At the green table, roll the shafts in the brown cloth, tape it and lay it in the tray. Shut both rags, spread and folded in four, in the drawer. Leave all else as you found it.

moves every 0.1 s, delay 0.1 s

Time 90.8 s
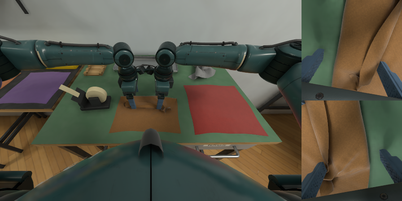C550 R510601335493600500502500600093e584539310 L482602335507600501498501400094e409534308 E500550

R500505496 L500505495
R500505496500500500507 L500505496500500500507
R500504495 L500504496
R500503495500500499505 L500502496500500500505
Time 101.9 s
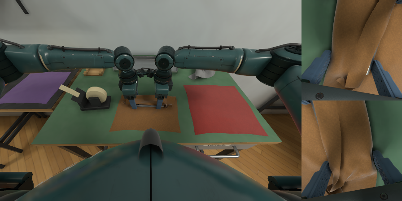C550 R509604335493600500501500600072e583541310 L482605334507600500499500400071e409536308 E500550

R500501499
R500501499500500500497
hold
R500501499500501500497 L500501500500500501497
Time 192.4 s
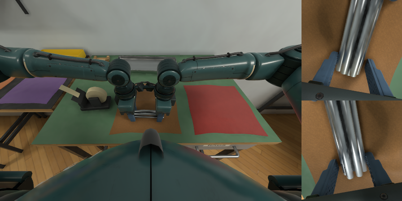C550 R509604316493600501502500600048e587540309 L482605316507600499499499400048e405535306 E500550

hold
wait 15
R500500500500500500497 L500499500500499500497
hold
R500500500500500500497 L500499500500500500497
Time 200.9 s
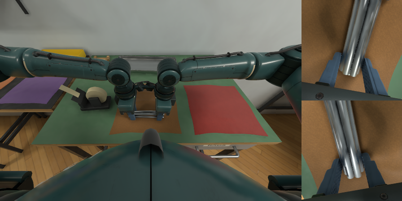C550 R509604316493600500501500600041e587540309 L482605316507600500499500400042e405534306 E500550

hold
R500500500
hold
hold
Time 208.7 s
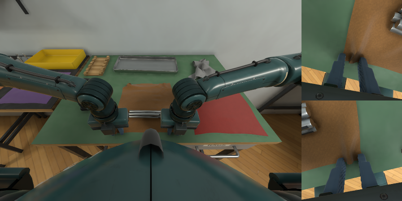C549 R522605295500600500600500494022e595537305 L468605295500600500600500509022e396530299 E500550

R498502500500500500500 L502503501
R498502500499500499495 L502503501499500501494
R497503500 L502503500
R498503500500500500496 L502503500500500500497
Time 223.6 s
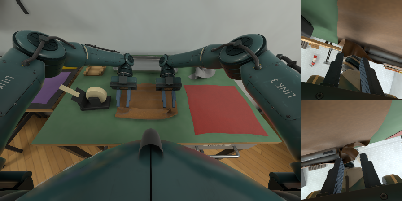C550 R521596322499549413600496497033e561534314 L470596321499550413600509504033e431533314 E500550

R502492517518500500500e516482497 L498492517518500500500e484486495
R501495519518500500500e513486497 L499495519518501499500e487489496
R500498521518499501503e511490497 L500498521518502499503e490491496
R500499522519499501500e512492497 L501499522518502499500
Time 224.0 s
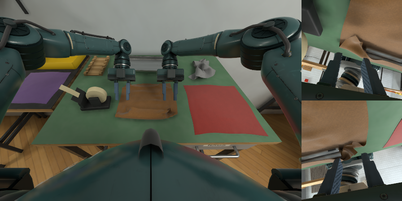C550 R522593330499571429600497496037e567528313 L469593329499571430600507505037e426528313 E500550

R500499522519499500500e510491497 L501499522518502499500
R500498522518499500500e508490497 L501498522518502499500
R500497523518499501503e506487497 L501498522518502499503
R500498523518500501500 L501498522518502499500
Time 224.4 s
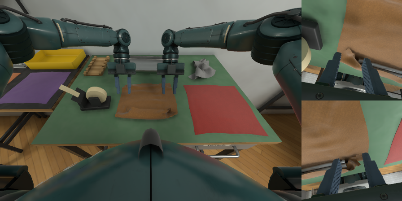C550 R522592339500587451600498497040e570524312 L470593339498587451600504503040e424522311 E500550

R499498523518500500500 L501497523519501499500
R499497522518499500500 L501497523518501499500
R500496523518499501503 L501497523518502499503
R501497523518499501500 L501497522518502499500
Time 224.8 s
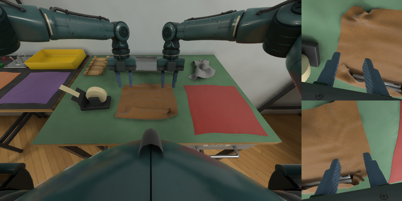C550 R522591349500597477600499498043e573519310 L470592349499597477600502502043e421517309 E500550

R500497521516499500500 L501496520516502499500
R499497515512500500500e502490496 L501498515512501499500
R500498510508500500500 L500499510508501500500
R500499505504500500500 L500499505504500500500
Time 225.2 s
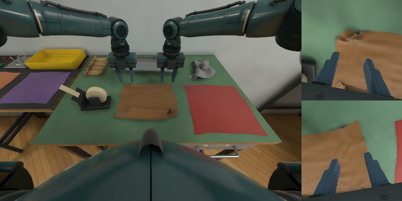C550 R522590357500600497600500499043e574515309 L471591357500600498600500499043e419515307 E500550

hold
hold
hold
R500502501 L500502501
R500504503 L499504502500499500500
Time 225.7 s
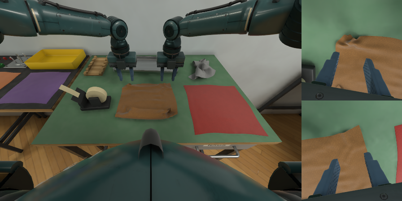C550 R522589358500600499600500499043e574515309 L471590357500600500600500499043e419515307 E500550

R500507506 L499507504500498500500
R500509509500499500497 L498509505500497500500
R499510510 L498511506500497500500e505503503
R498511510501499500497 L498511506500496500497
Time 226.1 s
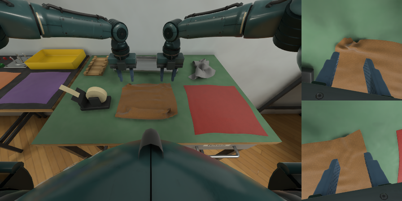C550 R522593361500600499600500500040e572518310 L470594359500600500600500503043e420517308 E500550

R499511510 L499511506500496500500
R500511510 L499511506500496500500
R499511510 L499511506500497500500
R499512509 L498511505500497500500
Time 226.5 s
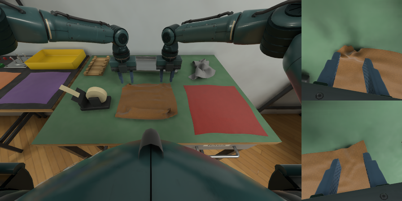C550 R521597365500600500600500500040e569523312 L470599362500600500600500508040e422520310 E500550

R500512506 L499513503
R500512503 L500513502501499500500
R500510501500499501500 L500510501
R500507500 L500506500
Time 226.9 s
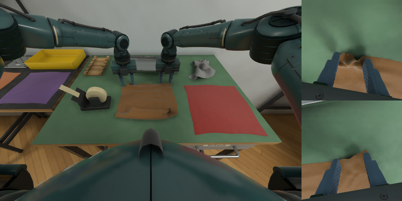C550 R521603368500600500600500501040e568527313 L469604363500600500599500511040e422523311 E500550

R500503500500500500500 L500503500
hold
hold
hold
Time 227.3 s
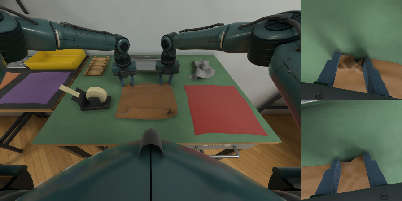C550 R521604368500600500600500501040e567527313 L469605363500600500599500511040e422523311 E500550

hold
R500501500 L500501500
R500503500 L500502500
R500504500 L500503500
R500503500500500500497 L500504500
R500504500500500500496 L500505500
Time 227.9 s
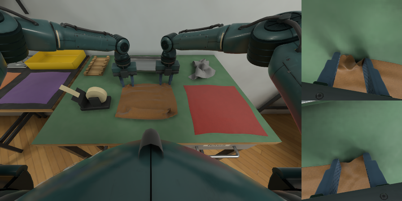C549 R521605368500600500600500501040e567527313 L469606363500600501599500511040e422523311 E500550

R500504500500500500508
R500505500
hold
hold
R500504500499500500495 L500505500499500500494
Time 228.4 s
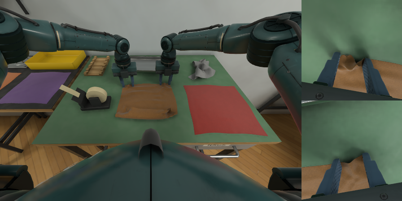C549 R521605368500600501600500501038e567528313 L469606363500600501599500511040e422524311 E500550

R499504500 L501505500
R498504500500500500490 L502504500500500500492
R497505500 L503504500500500500500
R497504500500500500494 L503504500499500500494
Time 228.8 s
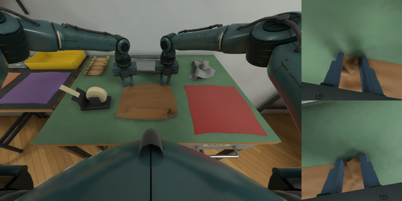C549 R520604368500600501600500501027e567528313 L470606363500600501599500511028e423524312 E500550

R497504500 L503505500
R498505500499500500495 L502505500500500500495
R497504500 L503504500
R498504499500500500492 L503504500500500500491
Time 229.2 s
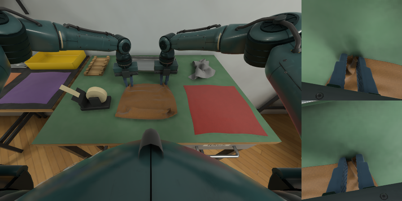C549 R519605368500600500600500501016e566528314 L471606364500600501599500511018e424524312 E500550

R497505499500500500492 L503505500499500500491
R498505500 L502505500499500500495
R497504500499500500495 L503504500
R496504499 L503504500
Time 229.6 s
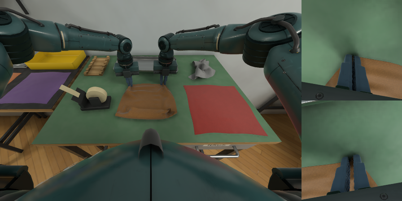C549 R518604368500600501600500501002e565528314 L472606364500600500599500511002e425524312 E500550

R497505499 L503505500
R497505499 L503505500
L502504500
R499504500
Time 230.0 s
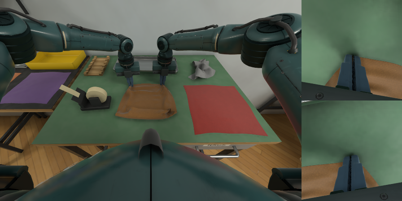C549 R517604368500600500600500501002e564528314 L473606364500600500599500511002e425524312 E500550

hold
R500505500
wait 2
R500501498 L500501498
R500497496 L500496495
R500488493 L500488492
R500479490 L500479490
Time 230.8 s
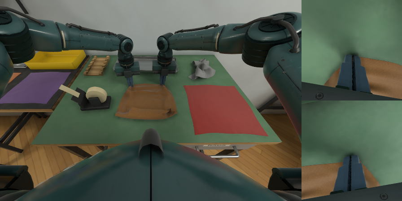C550 R517603366500600500600500501002e566526313 L473604362500600500599500511002e424522311 E500550

R500476487 L500476487501500501500
R501477485501500500500 L500477485
R501478483502500500500e511477492 L500478483502500500500
R500479482503500499500e511478491 L500479482503500500500e489480488
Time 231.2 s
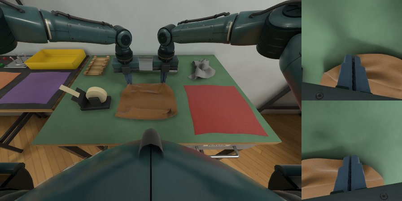C550 R517593361499600502600501501002e571518310 L473594356500600501599500511002e419515308 E500550

R500480481503500499500e511481491 L499480481503500500500e489480488
R501481481503500500500e512482490 L500481481503500500500e489482488
R500481481503500500500e512482489 L500481480503500500500e489484488
R500483479503500500500e511483489 L500483479503500500500e489485487
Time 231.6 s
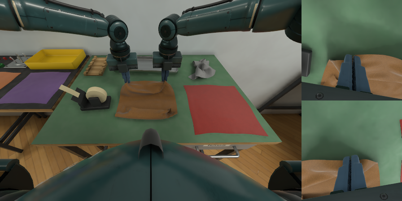C550 R517585352500600507600500501002e576509306 L473586348500600507599499511002e414507302 E500550

R500485477504500500500e511483488 L499485477504500500500e489485486
R501488476505500500500e511483488 L499488476505500500500e489486486
R501489476505500500500 L500490475505500500500e490487486
R500491475505500500500 L500491475505500500500e491488486
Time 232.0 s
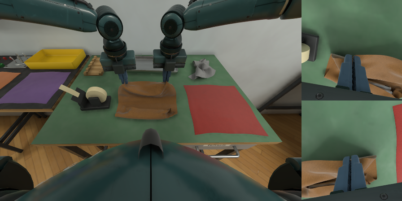C550 R517578342500599514600500501002e581502300 L473579338500599514599498511002e409501296 E500550

R500493474505500500500 L499493475505500500500e492489487
R500495474505500500500 L500495474505500500500e493489487
R501498474506500500500 L500498474506500500500e495489488
R501501474507500500500 L500501474507500500500
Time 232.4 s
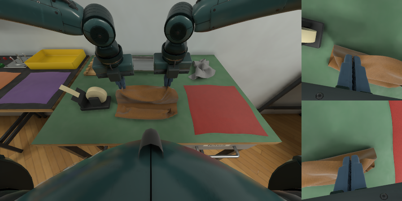C550 R517575331500598522600500501002e584496295 L473576327500598522599497511002e406496290 E500550

R500503476508500500500 L500504475507500500500
R500506478507500500500 L499506477507500500500
R500505483505500500500 L499505484505500500500
R500503489503500500500 L500503490503500500500
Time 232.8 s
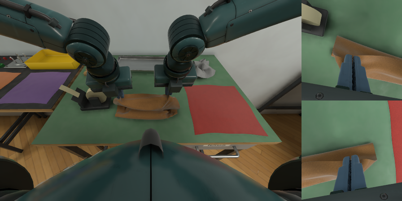C550 R517577321500595532600500501002e583492292 L473578316501595532599496510002e406493287 E500550

L500502495
hold
R500500500
hold
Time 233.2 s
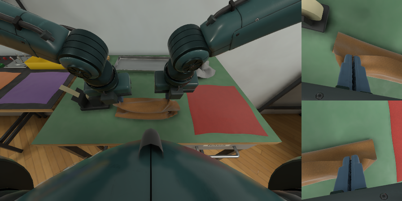C550 R517577319500594534600500501002e583492292 L473579315501594534599496510002e406492287 E500550

B499500500
B490500500
B475500500
B461500501
L500498497 B455500501
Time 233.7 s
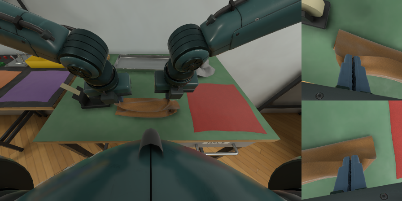C550 R517578319500594533600500501002e583492289 L473579315500594533599496510002e406492284 E500550

B458500500
B469500500
hold
hold
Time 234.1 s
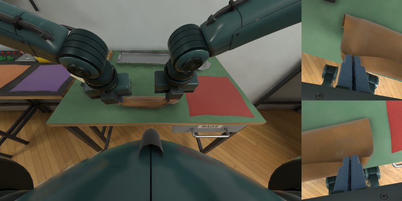C549 R517577319500594534600500501002e583492292 L473578315501594534599496510002e406492288 E500550

hold
hold
hold
hold
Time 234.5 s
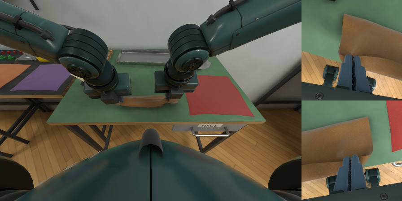C549 R517577319500594534600500501002e583492292 L473578315500594534599496510002e406492287 E500550

hold
hold
hold
hold
R500502499 L500502499
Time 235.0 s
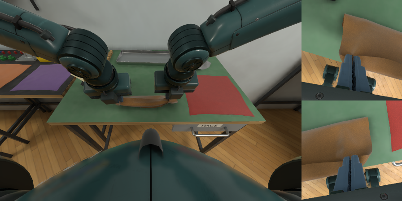C550 R517577319500594534600500501002e583492292 L473579315500594534599496510002e406492287 E500550

R500504497 L500504497
R500509494499500500500 L500508495499500500500
R500512492 L500512493
R500513492499500500500 L500514492499500500500
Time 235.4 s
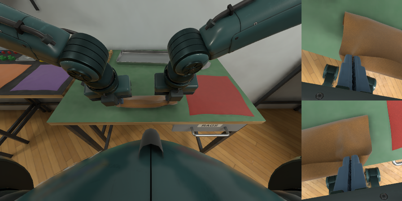C550 R517580317500594533600500501002e582492293 L473581313500594533599496510002e407493289 E500550

R500513491 L501514491
R500514491499500500500 L501514491499500500500
R500515492 L500515492498500500500
R500516493498500500500 L500516493
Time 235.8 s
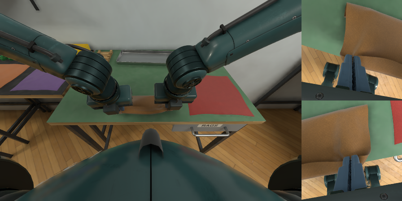C550 R517586313500595532600500501002e580494295 L473587309500595532599496510002e409495292 E500550

R500516493 L500515494499500500500
R500515494499500500500e491504506 L500515494499500500500
R500515496499500500500 L500516495498500500500
R500516496498500500500 L500516496498500500500e507507508
